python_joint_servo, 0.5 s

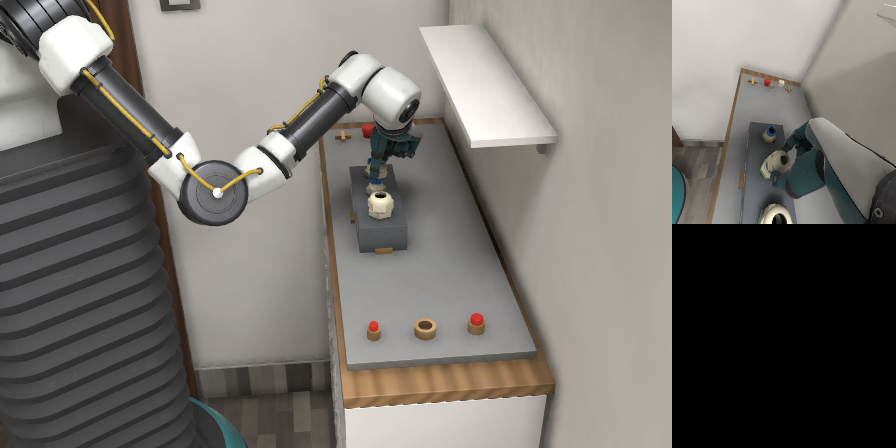R joints 22 32 95 60 -87 -18, 499 -308 122, -13 20 -97, 85 53 0, 15, tips 16 26 124, 16 67 126, 6 45 63, -10 42 56, -22 42 51. Torso joints 440. Base. Camera -264 -1285 796, 47 70 -54, 81 -58 -3
arm.servo_j([0.382, 0.558, 1.665, 1.054, -1.524, -0.320])
arm.gripper.move(0.015)
arm.move_thumb(0.016, 0.026, 0.124)
arm.move_index(0.016, 0.067, 0.126)
arm.move_middle(0.006, 0.045, 0.063)
arm.move_ring(-0.010, 0.042, 0.056)
arm.move_little(-0.022, 0.042, 0.051)
torso.move(0.440)
base.move(0.000, 0.000, 0.000)

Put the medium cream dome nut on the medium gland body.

arm.servo_j([0.388, 0.551, 1.640, 1.047, -1.517, -0.337])
arm.gripper.move(0.000)
arm.move_thumb(0.018, 0.047, 0.118)
arm.move_index(0.018, 0.048, 0.119)
arm.move_ring(-0.010, 0.042, 0.057)
arm.move_little(-0.021, 0.041, 0.052)
